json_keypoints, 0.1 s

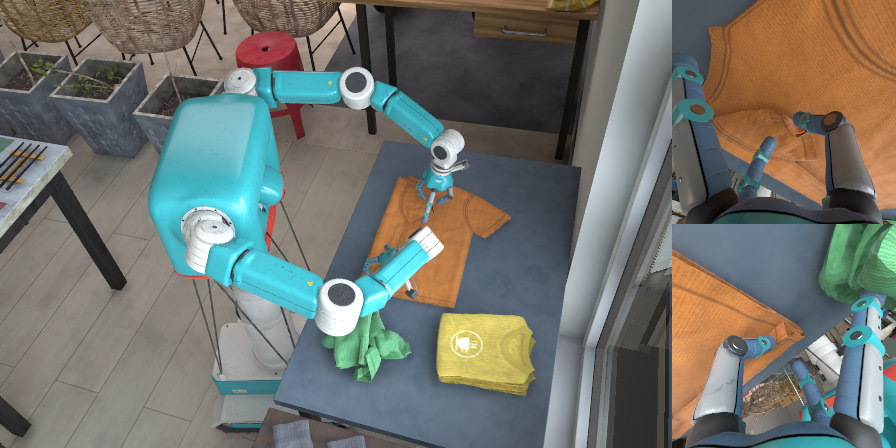R 390 -151 43, -60 18 -78, -75 21 62, 30, tips 0 -22 123, 92 0 113, 0 22 123, -95 0 110. L 553 125 37, -19 6 -98, 94 -29 -20, 30, tips 0 22 123, 96 0 108, 0 -22 123, -95 0 110. Base. Camera 483 -1149 1369, -11 66 -74, 99 4 -12
{"right": {"points": [461.8, -172.4, 137.1, 408.9, -156.4, 27.6, 371.3, -145.7, 58.9], "thumb": [0.0, -21.8, 123.2], "index": [91.6, 0.0, 112.5], "middle": [0.0, 21.7, 123.2], "ring": [-94.8, 0.0, 109.8]}, "left": {"points": [575.6, 118.3, 154.8, 576.6, 117.6, 32.2, 529.5, 132.2, 42.0], "thumb": [0.0, 22.0, 122.7], "index": [96.4, 0.0, 108.2], "middle": [0.0, -21.7, 123.3], "ring": [-94.9, 0.0, 109.7]}, "base": [0.0, 0.0, 0.000]}

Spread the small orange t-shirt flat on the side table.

{"right": {"points": [472.0, -175.2, 154.0, 431.6, -162.9, 38.9, 390.9, -151.2, 65.3], "thumb": [0.0, -22.1, 123.0], "index": [95.4, 0.0, 109.0], "middle": [0.0, 21.5, 123.2], "ring": [-97.0, 0.0, 107.7]}, "left": {"points": [581.2, 117.8, 165.5, 591.1, 114.5, 43.4, 543.7, 129.1, 49.4], "thumb": [0.0, 21.8, 122.7], "index": [95.9, 0.0, 108.9], "middle": [0.0, -21.9, 123.2], "ring": [-97.1, 0.0, 107.6]}}
